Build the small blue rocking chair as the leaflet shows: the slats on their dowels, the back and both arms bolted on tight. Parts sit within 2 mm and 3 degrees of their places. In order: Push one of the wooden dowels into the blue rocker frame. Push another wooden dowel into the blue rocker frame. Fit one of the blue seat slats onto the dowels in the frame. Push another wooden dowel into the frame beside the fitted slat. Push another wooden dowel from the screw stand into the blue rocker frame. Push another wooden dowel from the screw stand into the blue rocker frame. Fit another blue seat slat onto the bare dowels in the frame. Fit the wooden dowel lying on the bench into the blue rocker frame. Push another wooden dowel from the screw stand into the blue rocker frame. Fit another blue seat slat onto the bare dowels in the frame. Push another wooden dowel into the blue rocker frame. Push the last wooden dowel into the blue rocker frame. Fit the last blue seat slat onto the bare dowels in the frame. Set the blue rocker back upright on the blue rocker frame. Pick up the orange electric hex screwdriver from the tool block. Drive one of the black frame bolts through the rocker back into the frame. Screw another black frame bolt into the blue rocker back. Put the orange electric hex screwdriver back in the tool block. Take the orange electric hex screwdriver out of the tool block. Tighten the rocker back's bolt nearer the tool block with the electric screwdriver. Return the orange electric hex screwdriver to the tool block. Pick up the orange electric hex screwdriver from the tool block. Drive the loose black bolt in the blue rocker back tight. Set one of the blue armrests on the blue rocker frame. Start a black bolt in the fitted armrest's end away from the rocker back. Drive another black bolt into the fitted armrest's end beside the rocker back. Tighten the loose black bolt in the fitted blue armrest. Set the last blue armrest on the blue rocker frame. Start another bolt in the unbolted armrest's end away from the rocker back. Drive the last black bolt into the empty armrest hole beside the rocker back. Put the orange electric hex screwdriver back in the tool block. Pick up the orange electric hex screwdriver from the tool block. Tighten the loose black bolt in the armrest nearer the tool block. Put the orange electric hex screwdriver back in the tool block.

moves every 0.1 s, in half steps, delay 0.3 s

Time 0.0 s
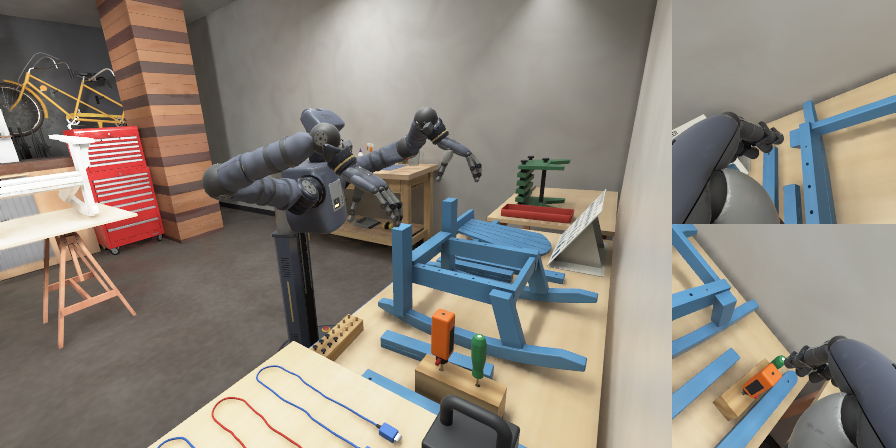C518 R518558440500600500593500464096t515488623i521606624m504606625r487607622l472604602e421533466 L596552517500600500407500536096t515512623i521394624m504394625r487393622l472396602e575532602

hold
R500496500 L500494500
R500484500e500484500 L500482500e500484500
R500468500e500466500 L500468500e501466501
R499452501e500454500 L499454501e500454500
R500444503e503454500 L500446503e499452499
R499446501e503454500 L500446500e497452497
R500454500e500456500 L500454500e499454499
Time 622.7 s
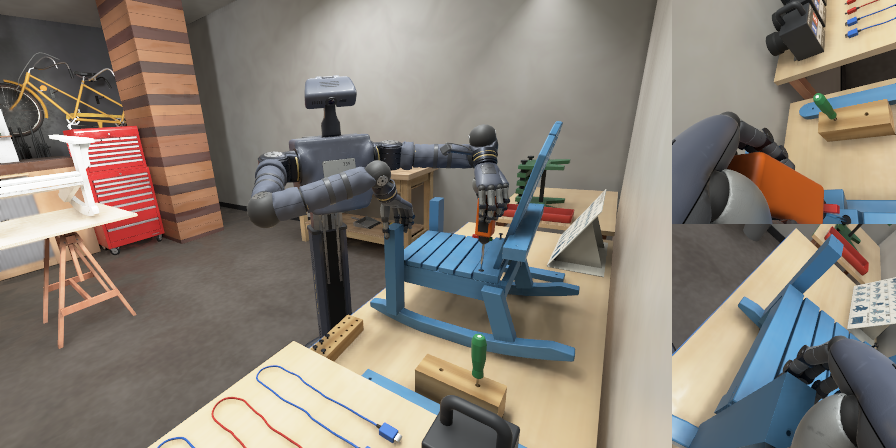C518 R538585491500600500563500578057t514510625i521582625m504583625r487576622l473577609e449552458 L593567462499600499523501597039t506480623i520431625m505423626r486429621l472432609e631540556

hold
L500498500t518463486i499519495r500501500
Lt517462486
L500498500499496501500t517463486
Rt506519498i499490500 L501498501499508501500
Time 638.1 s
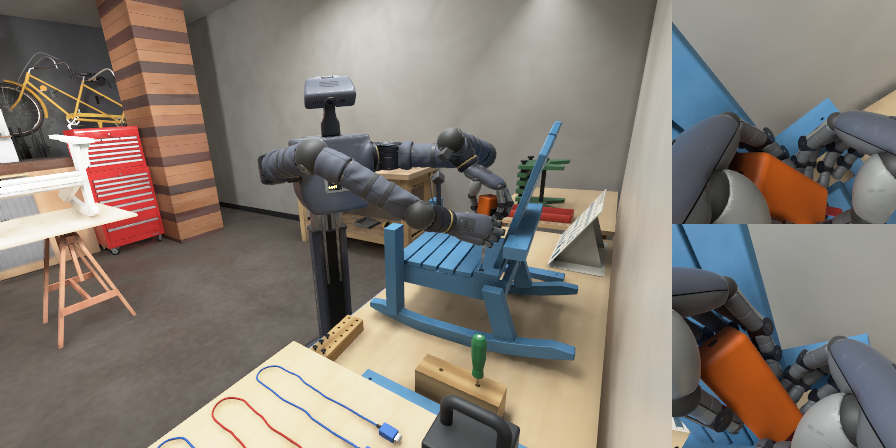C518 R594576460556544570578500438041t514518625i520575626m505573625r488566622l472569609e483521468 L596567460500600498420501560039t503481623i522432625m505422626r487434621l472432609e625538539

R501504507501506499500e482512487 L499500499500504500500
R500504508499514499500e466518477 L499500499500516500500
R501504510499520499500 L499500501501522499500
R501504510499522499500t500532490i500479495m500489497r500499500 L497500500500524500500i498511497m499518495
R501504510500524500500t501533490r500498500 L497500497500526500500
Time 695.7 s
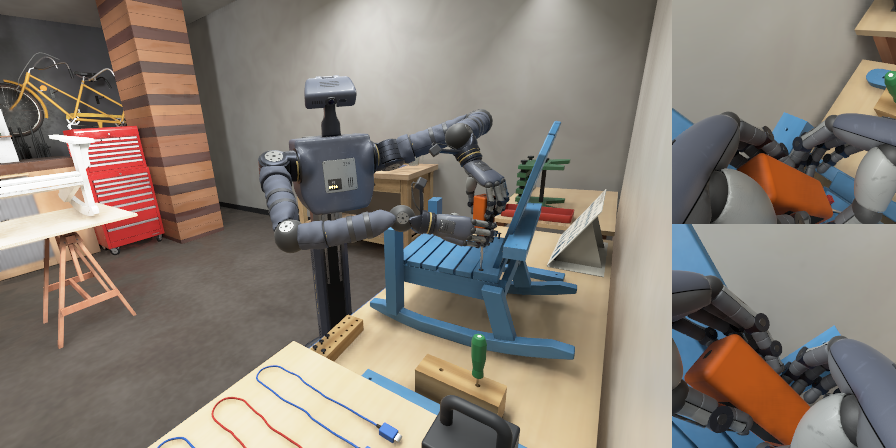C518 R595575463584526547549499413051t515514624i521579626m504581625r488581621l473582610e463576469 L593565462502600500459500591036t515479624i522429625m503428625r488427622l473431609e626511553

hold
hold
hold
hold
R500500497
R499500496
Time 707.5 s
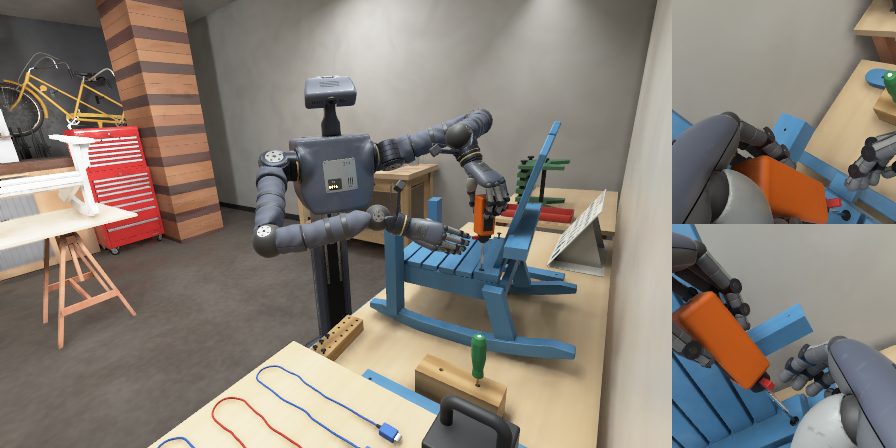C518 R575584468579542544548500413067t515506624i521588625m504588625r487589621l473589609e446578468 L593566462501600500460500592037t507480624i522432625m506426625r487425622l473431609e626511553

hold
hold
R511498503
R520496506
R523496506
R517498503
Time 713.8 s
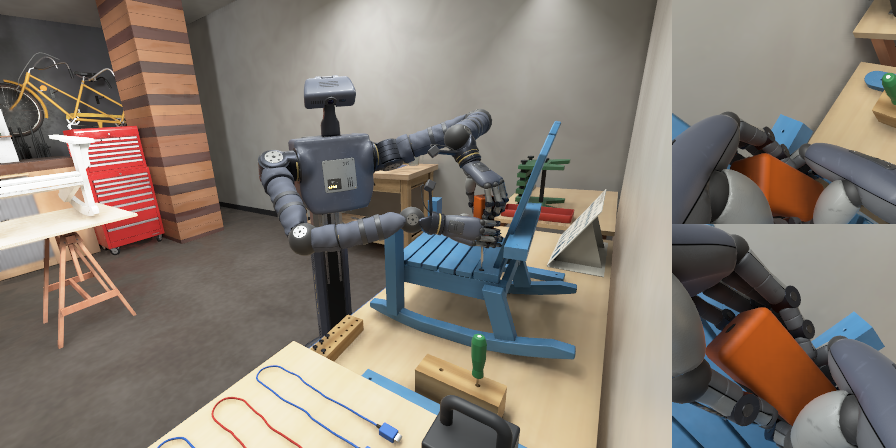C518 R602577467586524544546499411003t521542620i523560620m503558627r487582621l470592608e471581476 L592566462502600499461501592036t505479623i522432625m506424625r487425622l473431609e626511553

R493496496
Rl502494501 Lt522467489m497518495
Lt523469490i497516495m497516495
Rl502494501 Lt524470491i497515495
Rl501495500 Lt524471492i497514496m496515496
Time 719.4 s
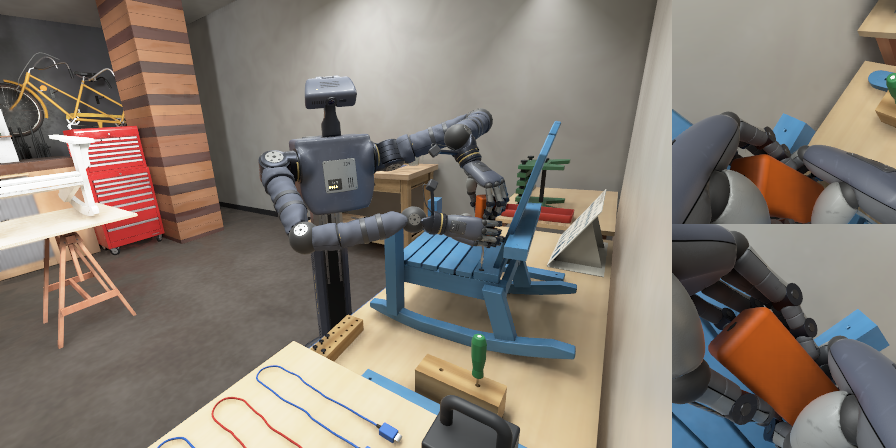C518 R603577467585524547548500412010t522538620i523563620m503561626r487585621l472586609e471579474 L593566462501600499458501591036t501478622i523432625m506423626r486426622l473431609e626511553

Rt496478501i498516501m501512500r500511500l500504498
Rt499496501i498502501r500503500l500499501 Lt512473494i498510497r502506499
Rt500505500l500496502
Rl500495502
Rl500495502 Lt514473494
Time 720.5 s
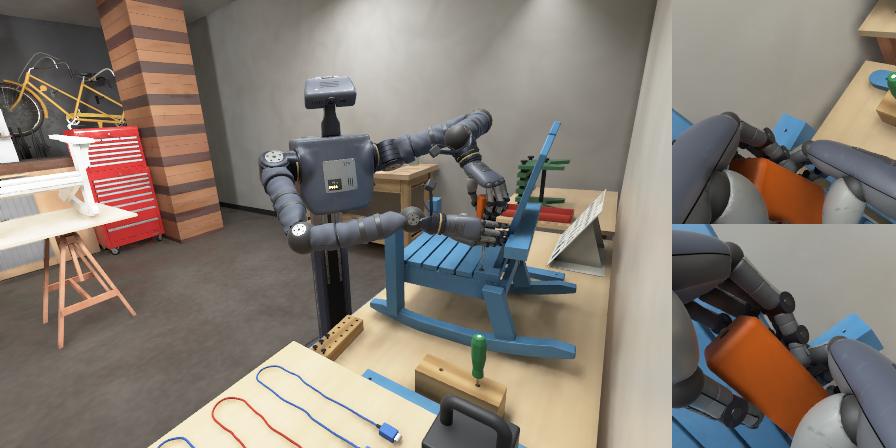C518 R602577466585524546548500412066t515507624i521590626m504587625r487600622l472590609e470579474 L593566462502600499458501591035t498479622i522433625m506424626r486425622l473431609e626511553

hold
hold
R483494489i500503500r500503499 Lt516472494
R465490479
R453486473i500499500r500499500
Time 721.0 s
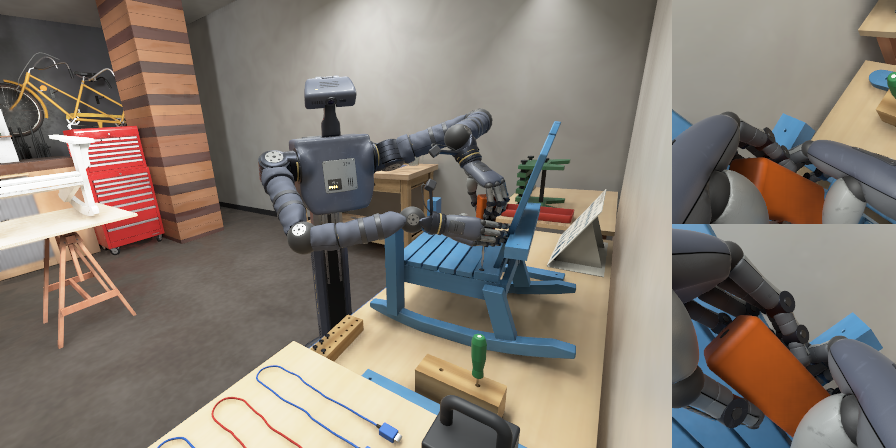C518 R602577466585524546548500412066t515507624i521591625m504587625r488600622l472589609e470579474 L593566462502600499458501591035t499479622i522433625m506424626r486425622l473431609e626511553

R449486475i500495500r500495500
R449486475i500493500r500493501
R452488477r500493500
R456498487497500503500r500493500
R459510501494498508500r500493500e459486487
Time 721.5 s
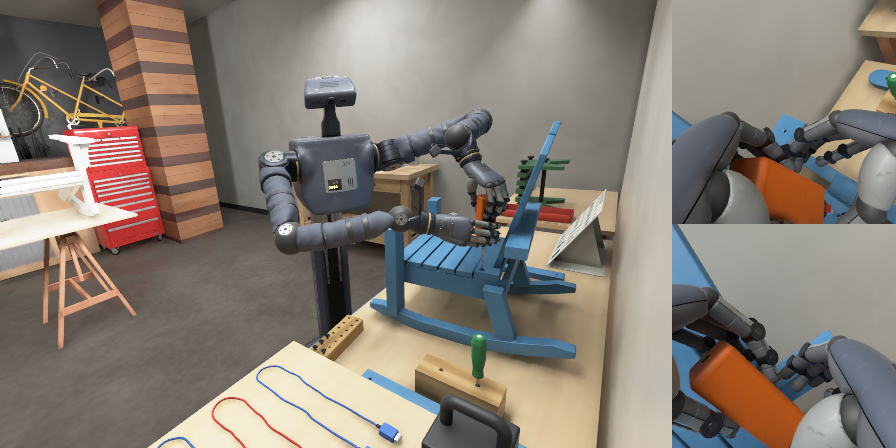C518 R590574460585524546548500412066t515507624i521589625m504587625r488598621l472589609e459576468 L593566462502600500458501591036t500479622i522433625m506424626r486426622l473431609e626511553

R467520516493498513500r500493500
R476526524493498513500
R480532531493498513500 Lt516471493
R480532531492498514500
R484530530492498514500
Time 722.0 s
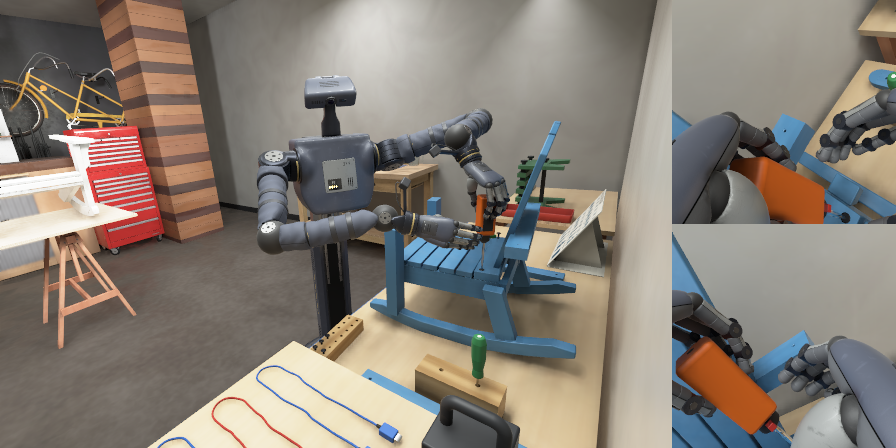C518 R580577461583532546548500412064t515507624i521586625m504587625r488588621l472589609e450575467 L593566462502600500458501591036t500479622i522433625m506424626r486426622l473431609e626511553

R486524525494498511500
R490514516499498507500
R496506504
hold
hold
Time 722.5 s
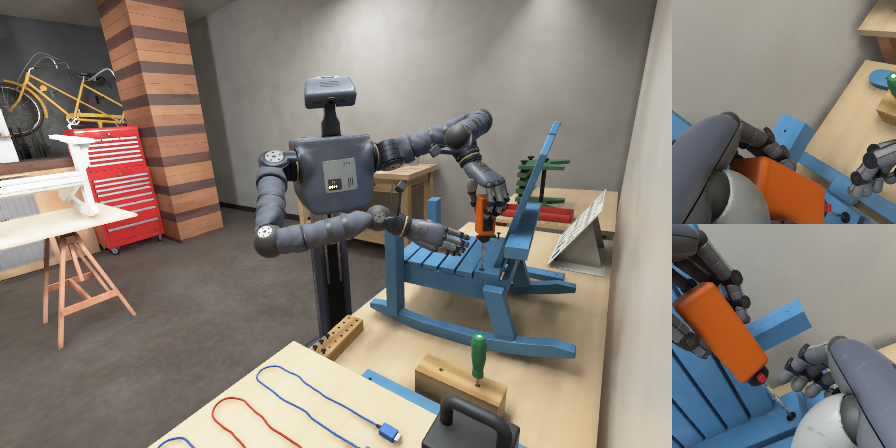C518 R576584468578543545550500413064t515507624i521586625m504587625r488587621l472589609e447578468 L593566462502600500458501591036t501479623i522432625m506424626r487426622l473431609e626511553

L501502499501486501500
L501502499501474501500t515469492i498512496m498513496
L501502499501468499500
L501502499501470499500
L501500499500480500500
hold
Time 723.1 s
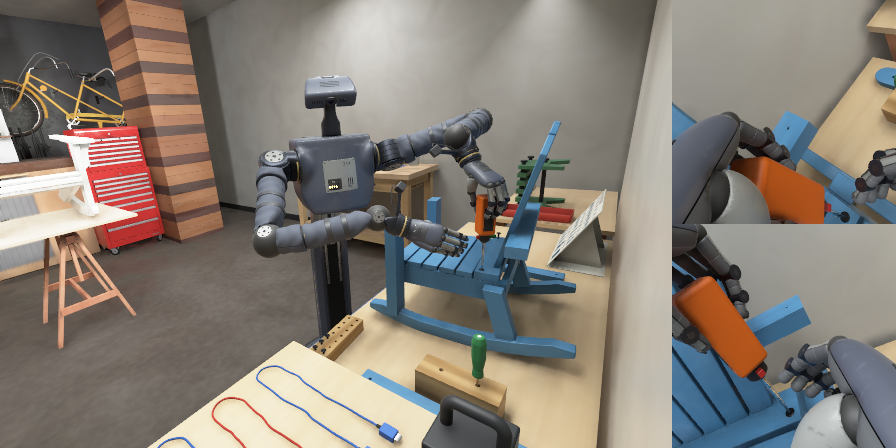C518 R576584468578543545550500413064t515507624i521586625m504587625r488587621l472589609e447577468 L593566462501600500449501586036t501479623i522433625m506424626r487426622l473431609e624509550

hold
Lt515468492
hold
hold
L500500500500490500500
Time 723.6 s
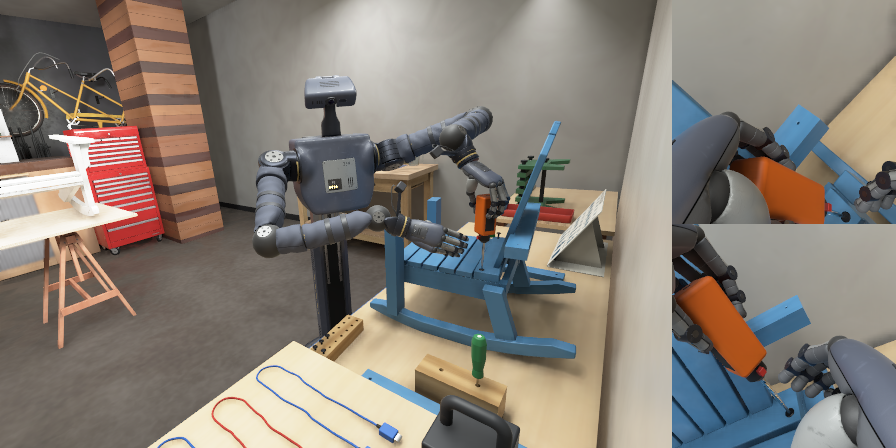C518 R576584468578543545550500413064t515507624i521586625m504587625r488587621l472589609e447577468 L594566462502600500440501580036t501479623i522432624m506424626r486426622l473431609e624509548

L501500499500484500500
L501500499500482500500
L501500499500482500500
L500500500500486500500
hold
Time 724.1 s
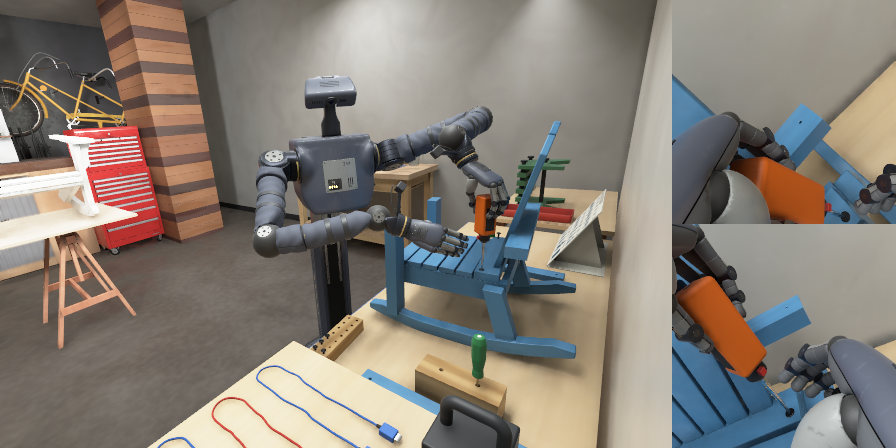C518 R576584468578543545550500413064t515507624i521586625m504587625r488587621l472589609e447577468 L594566461501600500435501576036t501479623i522432624m506424626r486426622l473431609e623508547

hold
hold
hold
L500502500503492500500e492490492
L501502499503484500500
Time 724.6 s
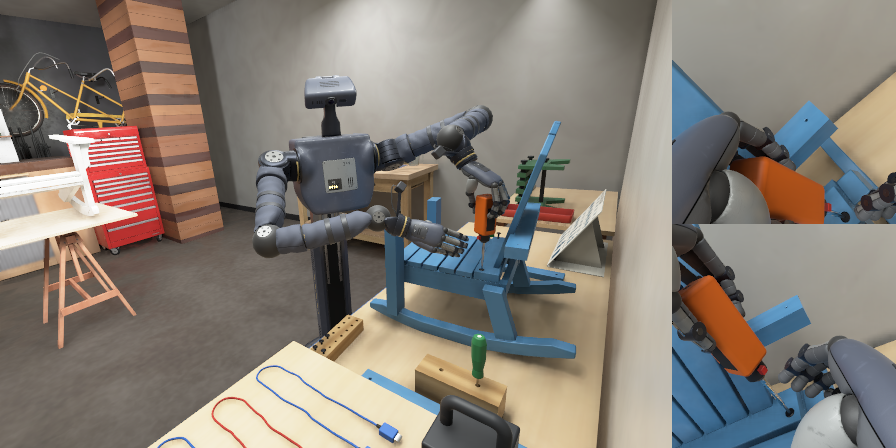C518 R576584468578543545550500413064t515507624i521586625m504587625r488587621l472589609e447577468 L594566461501600500431501572036t501479623i522432624m506424626r486426622l473431609e622508546

L501500499500480500500
L501500499500480500500
hold
Li499510498
hold
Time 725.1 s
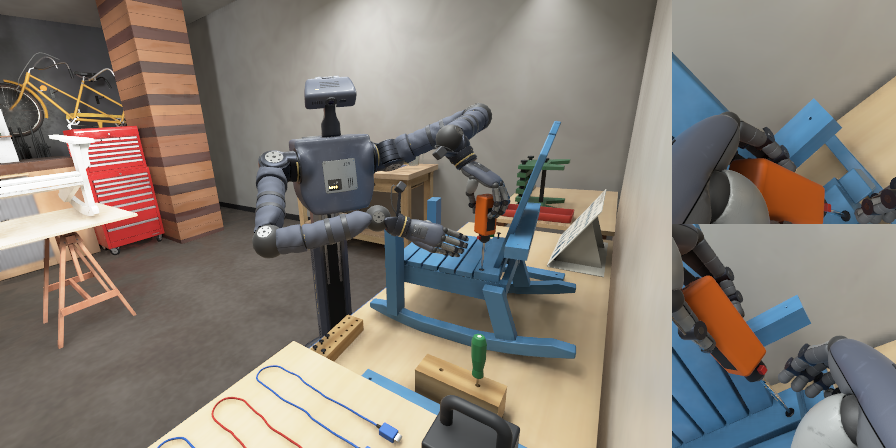C518 R576584468578543545550500413064t515507624i521586625m504587625r488587621l472589609e447577467 L594566461501600501425501566035t498479622i521433624m506424625r487426622l473431609e620506543

Lt520469493i499509498
L499500501500498500500t520471494i499508498m498512497r501505499
L499500501500510500500
L499500504501522501500t521472494i499507498
L499500504501528501500t519473494m498511497
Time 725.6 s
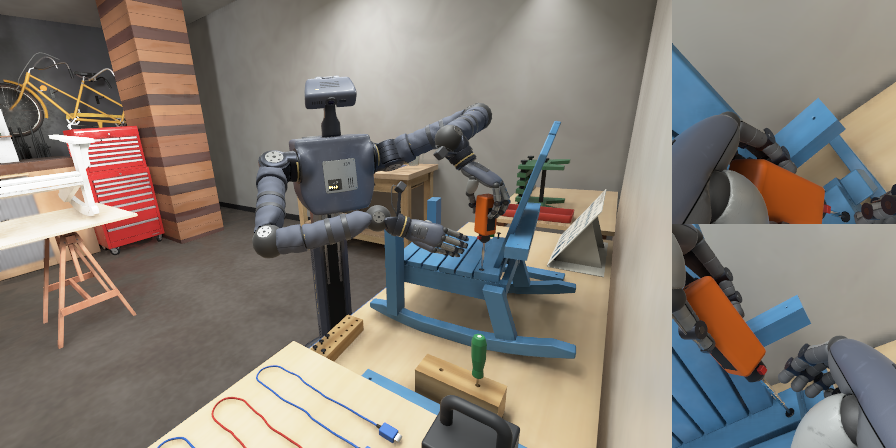C518 R576584468578543545550500413064t515507624i521586625m504587625r488587621l472589609e447577467 L594566461501600501423501564035t497479622i522434625m507424625r487425622l473431609e620506543

L499502504500530500500
L497502503501532499500t513470492i498512497m498512497
L497502503501532499500t510467490i498516496m499513497e511506525
R500500500 L500502503500532500500t507464488i498519494m499514496r501503499
L500502503500534500500t504464487r502503500
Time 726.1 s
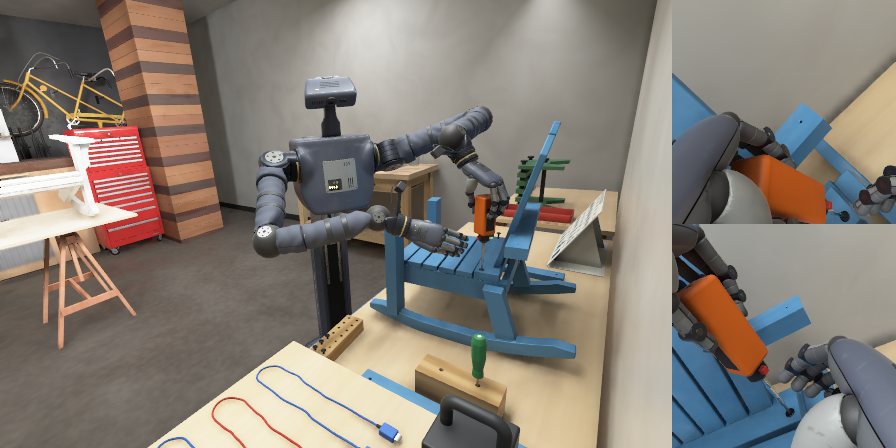C518 R576584468578543545550500413064t515507624i521586625m504587625r488587621l472589609e447577467 L593566462501600500441501581037t507479623i522430625m506424626r486428622l473431609e624509549

L500502503500534500500t503465488
L499502504500534500500t503466488
L499502504500534500500
L500502503500532500500t506467489i498517495r502506499
L501500501500520500500t507468490
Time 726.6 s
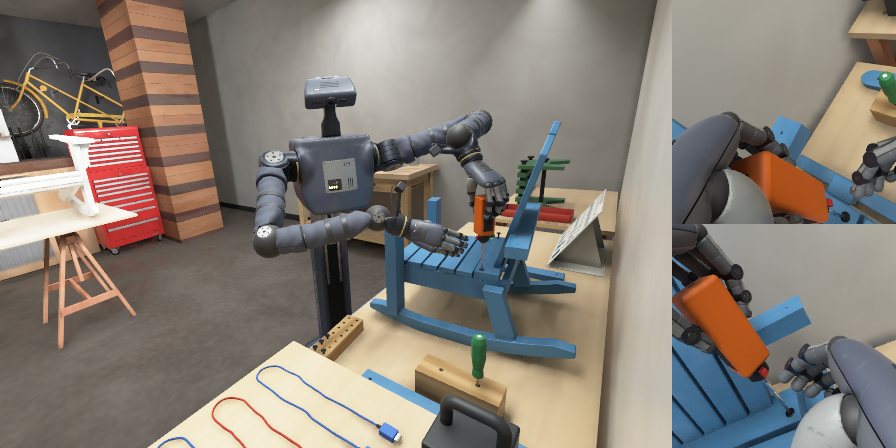C518 R576584468578543545550500413064t515507624i521586625m504587625r488587621l472589609e447577467 L593566462502600500469501595036t507478623i522430625m505424626r486428622l473431609e627513556

L501500501t509469491i498515496r502506498
hold
Lt512470493i499512497m499513497
Lt512471493i499511497r502506499
Lt513472494i499510497m499512497r502505499
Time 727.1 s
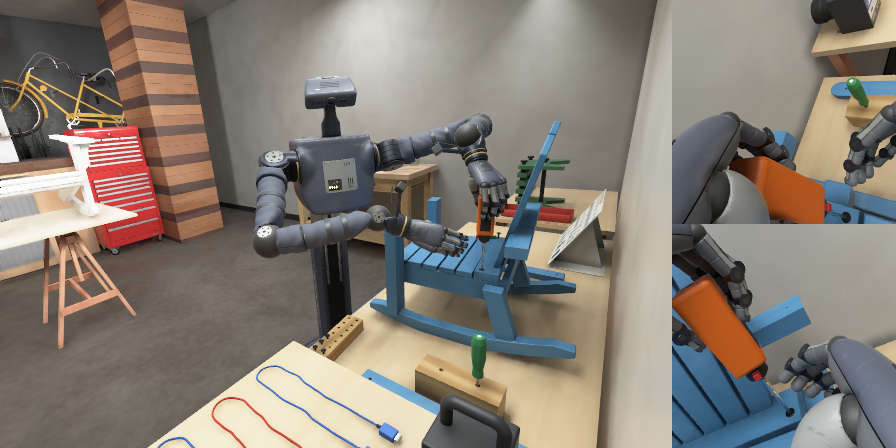C518 R576584468578543545550500413064t515507624i521586625m504587625r488587621l472589609e447577467 L593566463502600499488501599035t499478622i521433625m506424626r486426622l473431609e628515558

L501500501500500500500t513473494i499509497m499511497
L501500501500506500500t513474495i499508498
L500500503501510499500r501505499
L500500503501512499500t514472493i499509497e500496503
L500500500500510500500
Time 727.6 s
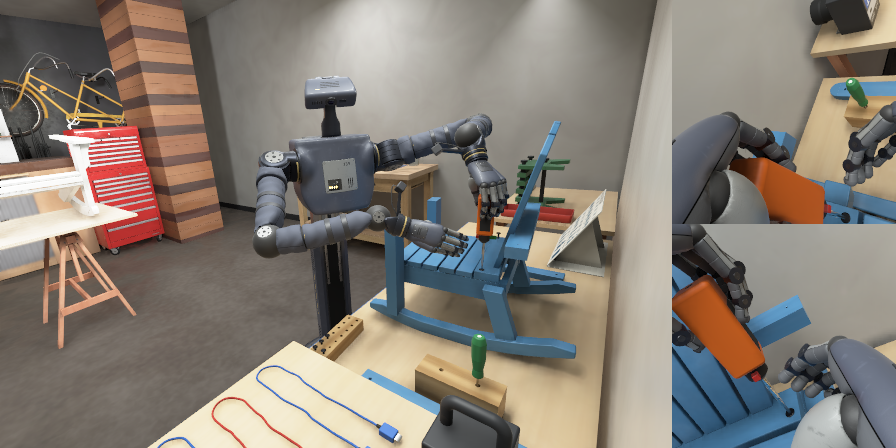C518 R576584468578543545550500413064t515507624i521586625m504587625r488587621l472589609e447577467 L593566463501600499489501599036t499479622i522433625m507424626r487426622l473431609e629515559

L500500500t513471493i498510497m498512497
Lt514468491i498512497m498513497
Lt514466490i498513496r501506499
hold
L500500500501500499500
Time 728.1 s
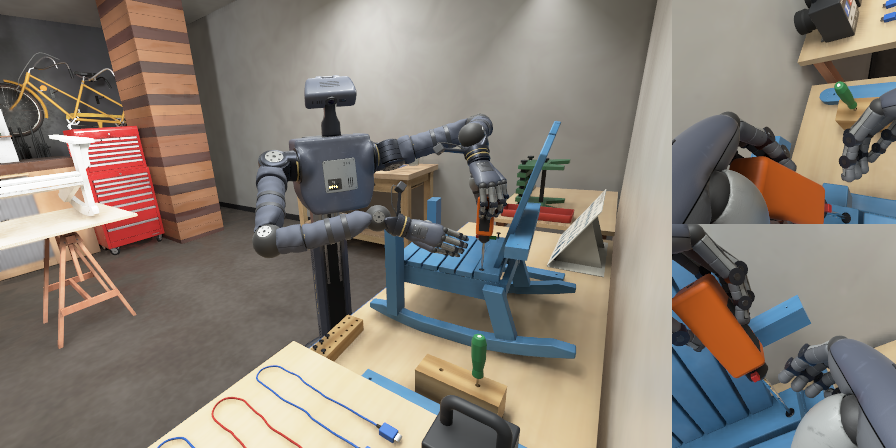C518 R576584468578543545550500413064t515507624i521586625m504587625r488587621l472589609e447577468 L593566463502600499499501600036t500479622i522433624m507424626r487426622l473431609e629515560

L501500501501504499500t515468491
L501500501500508500500
L500500503500510500500t515469492i499512497
L500500503500508500500
Lt515470493i499511497r501505499
hold
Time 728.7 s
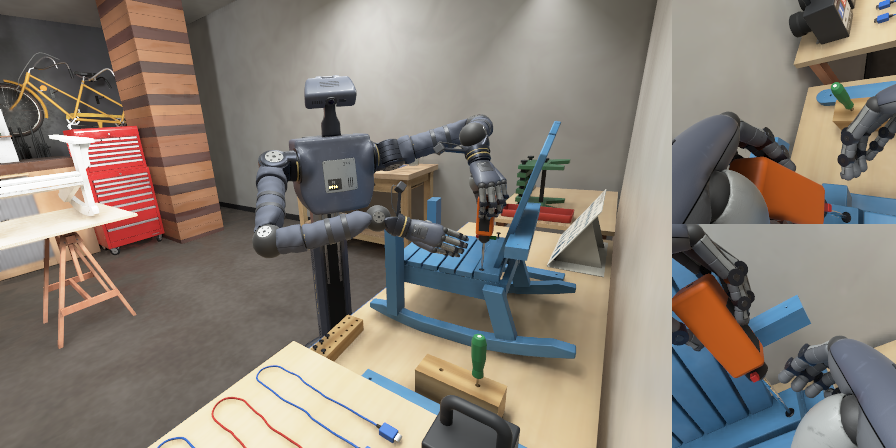C518 R576584468578543545550500413064t515507624i521586625m504587625r488587621l472589609e447577468 L593566463502600499504501600035t500479622i522433625m507424626r486426622l473431609e629516561

Lt514471493m498512497
Lt514472493
L500500500501500499500i499510497
L500500500501502499500
L500500500500506500500
L501500501500508500500
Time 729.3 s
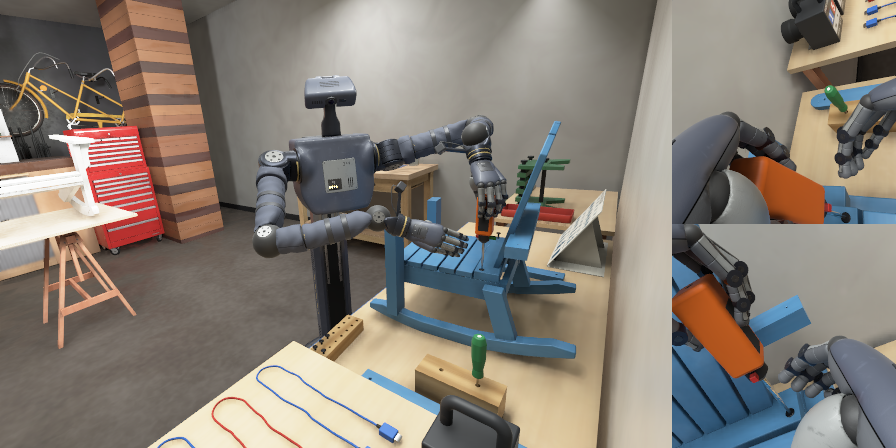C518 R576584468578543545550500413064t515507624i521586625m504587625r488587621l472589609e447577468 L593566464502600499508501600036t500479622i522432625m506424626r486426622l473431609e629516561

Lt514470493i498511497m499513497
L500500500500500500500
hold
hold
hold
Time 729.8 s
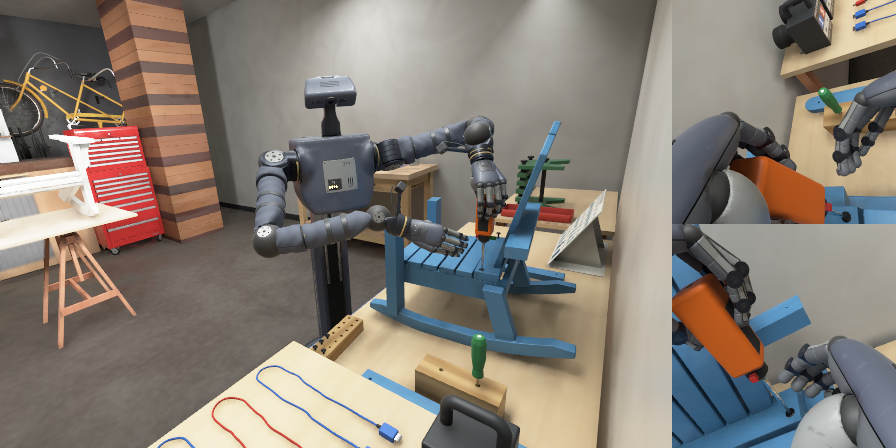C518 R576584468578543545550500413064t515507624i521586625m504587625r488587621l472589609e447577468 L593566464502600499514501599036t501479623i522432625m507424626r486426622l473431609e629517561

L501500501500508500500
L500500503500518500500
L503502503500522500500t512471493m498512497
L501502501500520500500
L500502500500512500500
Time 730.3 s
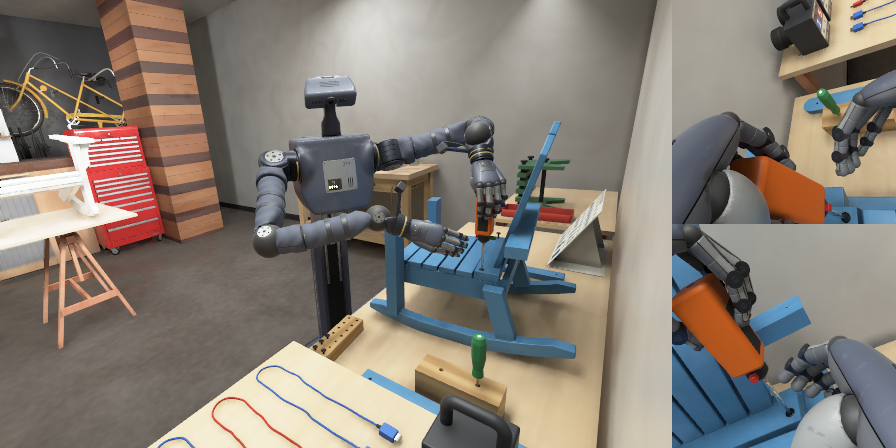C518 R576584468578543545550500413064t515507624i521586625m504587625r488587621l472589609e447577468 L593566464502600499519501598036t502479623i522432625m507424626r486426622l473431609e630518561

L500502500t506469491i499516496m499513497r502504499
Lt505467489i499517495m500513496
Lt504466489m500514496
L500502500500502500500
L501502501500510500500t505467489
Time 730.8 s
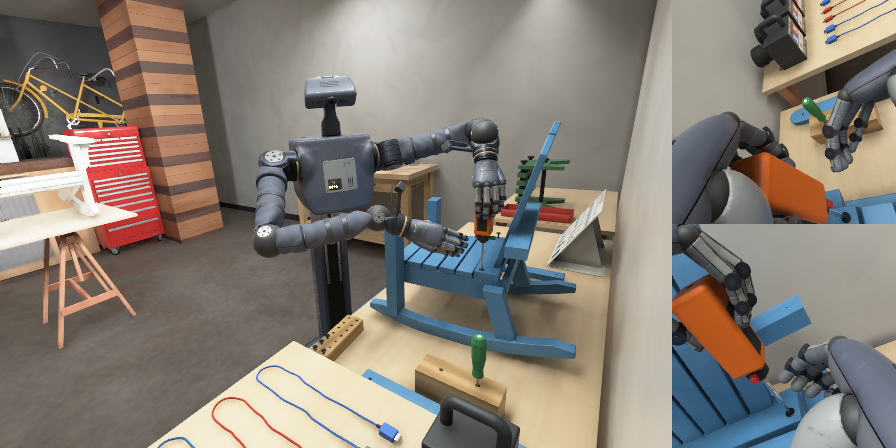C518 R576584468578543545550500413064t515507624i521586625m504587625r488587621l472589609e447577468 L593566464501600499530501595037t506479624i522430625m505424626r486428622l473431609e630519561

L500502503500518500500
L500502503500522500500t505468490m499513496
L501500501500522500500
L501502501500516500500
L500502500t500468489
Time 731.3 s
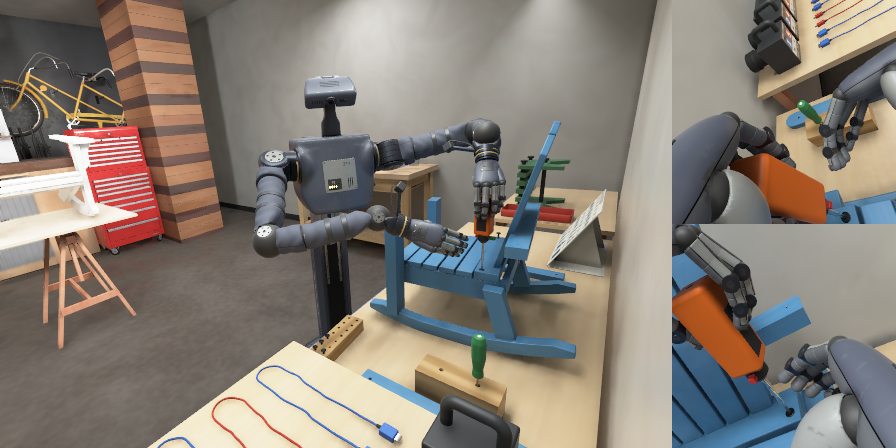C518 R576584468578543545550500413064t515507624i521586625m504587625r488587621l472589609e447577468 L593566465501600499538501592036t505478623i522430625m506424626r486427622l473431609e630520561

Lt499467488i498519494m499513496
Lt498466488
hold
L500502500500510500500t497466487m500514496r503504499e499494499
L500500500500518500500
L500500500500522500500t497467488
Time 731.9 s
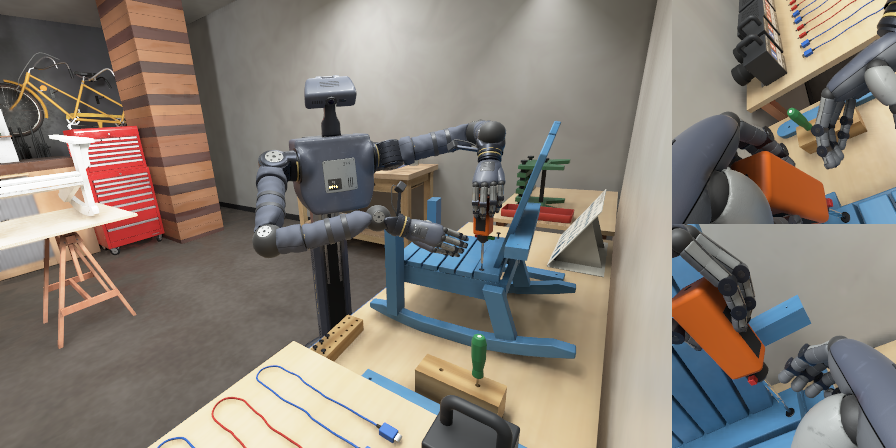C518 R576584468578543545550500413064t515507624i521586625m504587625r488587621l472589609e447577468 L593566465501600499545501589036t507478623i521429625m505424626r485429622l473431609e630520561

L501500501500520500500t497467488i499521494
L501500501500514500500
hold
hold
hold
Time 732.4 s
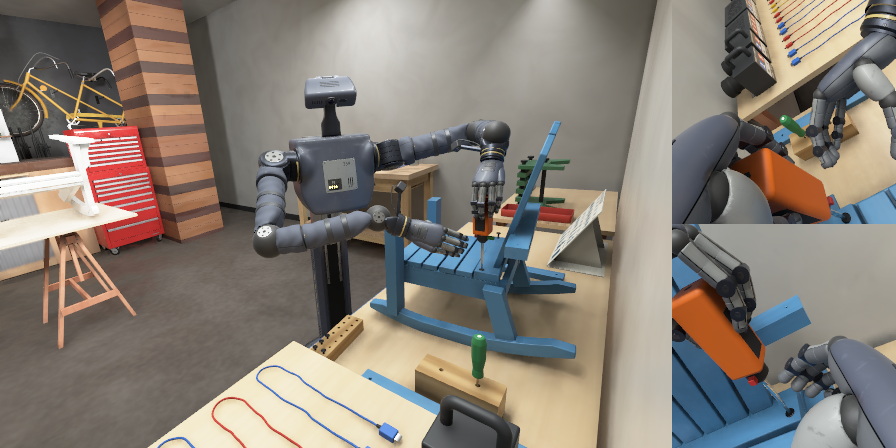C518 R576584468578543545550501413064t515507624i521586625m504587625r488587621l472589609e447577468 L593566465501600499556501583036t509477623i521428625m505425626r486431621l473431609e630520560

L499500499500490500500
L499500499500478500500
L497500500501472499500
L497500497501470499500
L499500496499470499500t500469490i499519495
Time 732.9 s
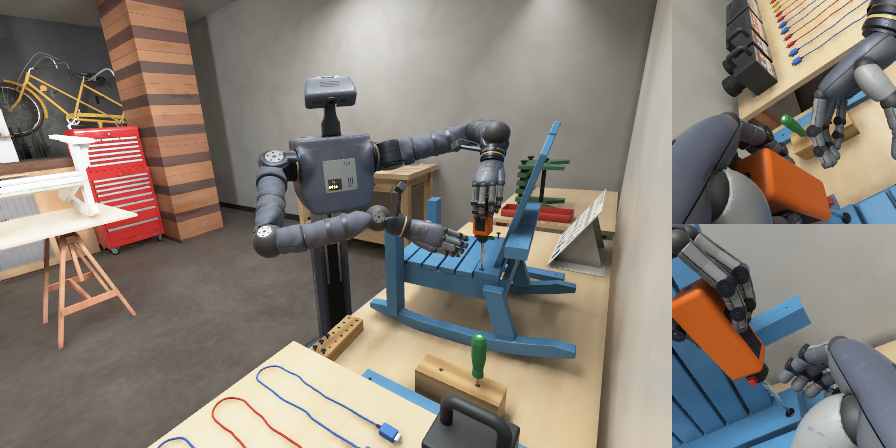C518 R576584468578543545550500413064t515507624i521586625m504587625r488587621l472589609e447577468 L593566465501600499549501587036t506477623i522429625m506424626r486429621l473431609e630520561

L500500497500468500500t501471491i499516496m500513497r503504500
L499500499500468500500t503473492i499514496m500512497e496484499
L499500499501470499500t506475494i499510497m499511497r502504499
L500500500501482499500t509480496i499507498m498509498
Lt512487499i499503499m497507498r501504499
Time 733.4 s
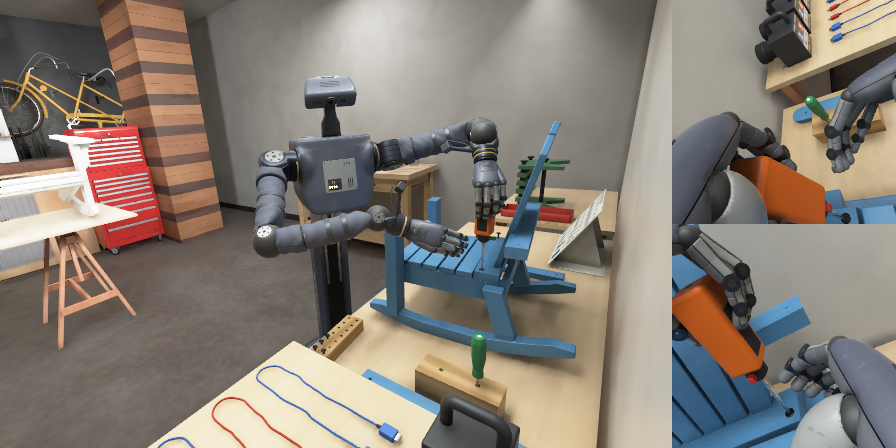C518 R576584468578543545550501413064t515507624i521586625m504587625r488587621l472589609e447577468 L593566464501600498521501598033t495477621i522434625m507425625r487426622l473431609e630517562

Lr501503500
Lt512482498i498505499m498508498
L500500500t513475495i498509498m498510498r501504499
Lt514469492i498512496m499512497r501505499
L500500500501490499500t514468492
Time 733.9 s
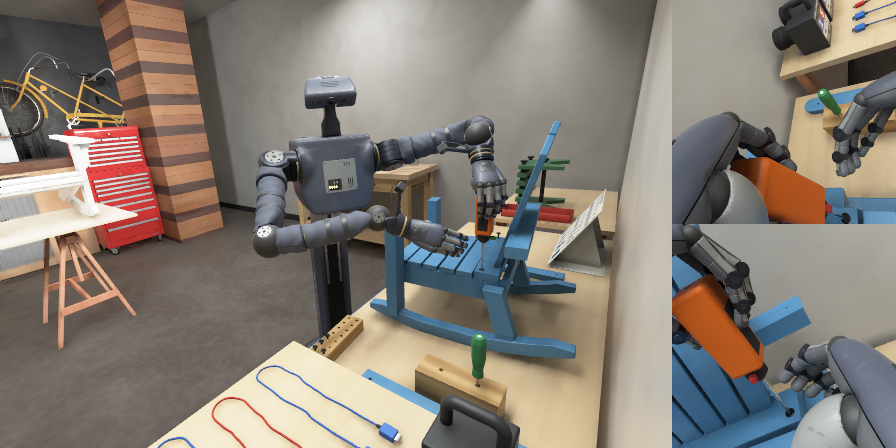C518 R576584468578543545550500413064t515507624i521586625m504587625r488587621l472589609e447577468 L593566464501600499514501599035t498479622i522433625m507425625r487427622l473431609e629516561

L501500499501476499500t514469492
L500500497500466500500t515470493i499511497m498511497
L500498497500462500500t518471493i499510497
L500498497501462499500t521472494i499508498r501505499
L500498497501462499500t524474496i499505499r500505499e489478477
L501498499501468499500t527476497i499504499m496510498
